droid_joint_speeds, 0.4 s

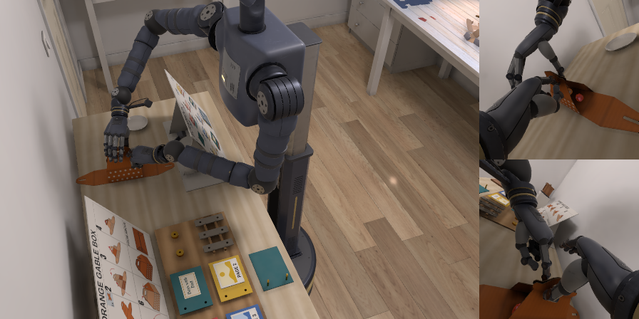R joints 53 62 -93 95 -11 24 64, 473 -178 133, 19 43 -88, 34 81 47, 96, tips 15 -10 122, 21 106 124, 4 106 125, -13 106 122, -28 103 103. L joints 3 -2 -45 94 2 -40 -2, 423 -148 81, 24 -25 -94, -66 67 -34, 0, tips 32 -78 94, 29 -110 122, 5 -40 64, -10 -37 59, -22 -37 54. Torso joints 837. Base. Camera 547 1070 1271, -28 -65 -71, -92 40 -1

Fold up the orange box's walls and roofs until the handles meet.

[0.03, 0.01, -0.03, 0.00, -0.02, 0.00, 0.03, 0.00, 0.000, 0.000, 0.000, 0.000, 0.000, 0.000, 0.000, 0.000, 0.000, 0.000, 0.000, 0.000, 0.000, 0.000, 0.000, 0.00, 0.01, -0.01, 0.01, -0.01, 0.00, 0.03, 1.00, 0.000, 0.000, 0.000, -0.002, -0.001, -0.001, 0.000, 0.000, 0.000, 0.000, 0.000, 0.000, 0.000, 0.000, 0.000, 0.001, 0.000, 0.000, 0.000]
